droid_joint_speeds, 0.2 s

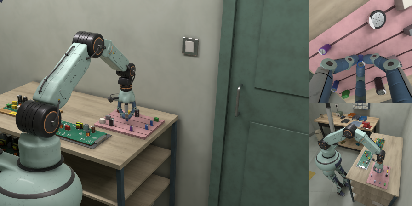R joints -2 47 77 -1 50 -28, 594 17 55, -1 0 -100, 86 50 -1, 9, tips 0 -12 146, 11 7 146, -11 6 146. Torso joints 307. Base. Camera -924 -955 918, 81 43 -40, 47 -88 1

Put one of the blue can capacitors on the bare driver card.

[-0.04, -0.36, 0.27, 0.00, 0.09, 0.04, 1.00, 0.000, 0.000, 0.000, 0.000, 0.000, 0.000, 0.000, 0.000, 0.000, 0.000, 0.000, 0.000, 0.00]
